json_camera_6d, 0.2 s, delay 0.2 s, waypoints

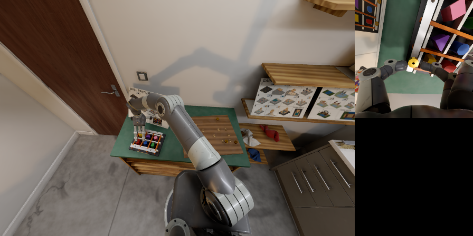R -293 93 1019, 1 65 76, -1 76 -65, 29, tips 0 -27 158, 30 125 157, 0 25 160, -30 125 157. Base. Camera 1791, 0 -61 -79
{"arm": {"position": [-0.293, 0.093, 1.019], "rotation": [1.000, 0.002, -0.009, -0.007, 0.757, -0.654], "gripper": 0.029, "thumb": [0.000, -0.027, 0.158], "index": [0.030, 0.125, 0.157], "middle": [0.000, 0.025, 0.160], "ring": [-0.030, 0.125, 0.157]}, "base": [0.000, 0.000, 0.000]}

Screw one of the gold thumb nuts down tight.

{"arm": {"position": [-0.293, 0.097, 1.024], "rotation": [1.000, 0.010, -0.015, -0.018, 0.756, -0.654], "gripper": 0.019, "thumb": [0.000, -0.024, 0.158], "index": [0.030, 0.126, 0.155], "middle": [0.000, 0.019, 0.160], "ring": [-0.030, 0.124, 0.157]}, "base": [0.000, 0.000, 0.000]}
